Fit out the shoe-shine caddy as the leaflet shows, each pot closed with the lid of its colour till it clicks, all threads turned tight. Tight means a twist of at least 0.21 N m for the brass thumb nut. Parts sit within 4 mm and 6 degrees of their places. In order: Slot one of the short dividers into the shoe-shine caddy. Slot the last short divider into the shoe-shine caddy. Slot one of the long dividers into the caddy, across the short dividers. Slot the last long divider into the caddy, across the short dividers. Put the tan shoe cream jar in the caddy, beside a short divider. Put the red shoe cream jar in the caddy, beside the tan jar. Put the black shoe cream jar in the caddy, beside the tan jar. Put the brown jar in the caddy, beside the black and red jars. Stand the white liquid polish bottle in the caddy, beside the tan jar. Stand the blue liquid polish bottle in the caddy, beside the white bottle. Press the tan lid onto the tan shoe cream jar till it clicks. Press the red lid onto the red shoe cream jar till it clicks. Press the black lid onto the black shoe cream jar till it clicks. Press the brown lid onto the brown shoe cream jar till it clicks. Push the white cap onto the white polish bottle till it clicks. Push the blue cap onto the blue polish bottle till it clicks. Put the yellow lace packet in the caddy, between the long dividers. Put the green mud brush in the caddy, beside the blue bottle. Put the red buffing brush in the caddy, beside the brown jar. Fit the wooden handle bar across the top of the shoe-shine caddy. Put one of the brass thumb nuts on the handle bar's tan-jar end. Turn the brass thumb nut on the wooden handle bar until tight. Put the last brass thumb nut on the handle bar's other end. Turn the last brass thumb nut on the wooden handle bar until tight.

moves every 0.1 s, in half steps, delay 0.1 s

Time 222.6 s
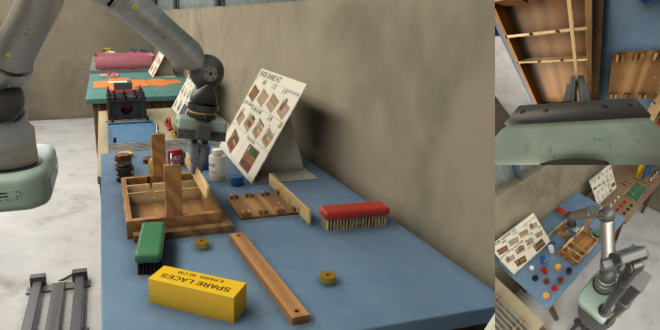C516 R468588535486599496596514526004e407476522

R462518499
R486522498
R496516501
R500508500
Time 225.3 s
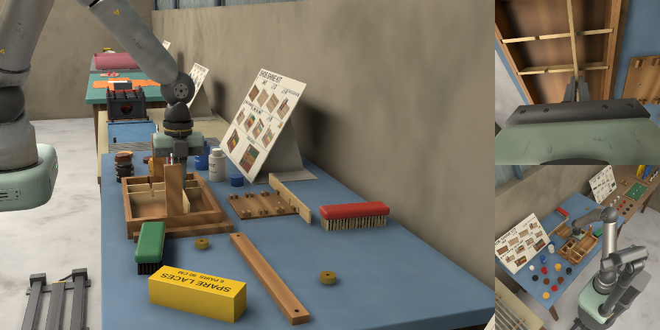C516 R460598535498600499597502526004e402472521

hold
hold
hold
R500512500
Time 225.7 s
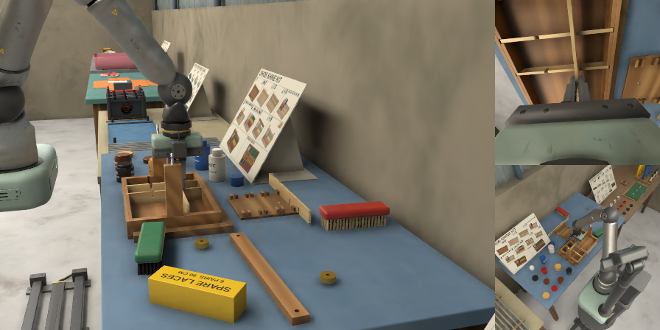C516 R460598535500600500597500526004e402472521

R500522500
R500524500
R500518500
R500512500
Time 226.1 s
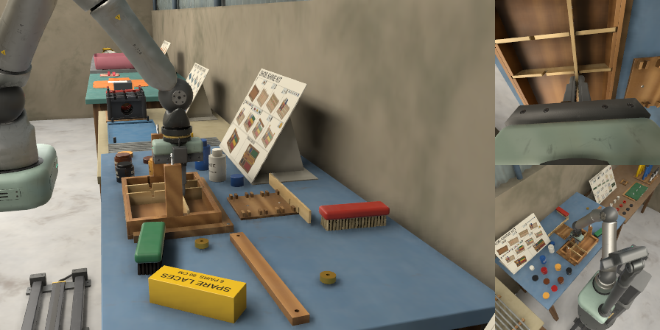C516 R460602535499600500597501526004e404474521

R500506500
hold
R500502500
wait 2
R500504500500500500512
hold
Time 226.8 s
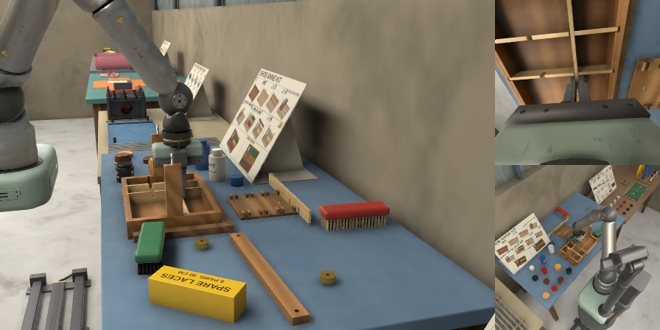C516 R460603535499600499597501526004e405475521

hold
hold
R500484500
R500458500
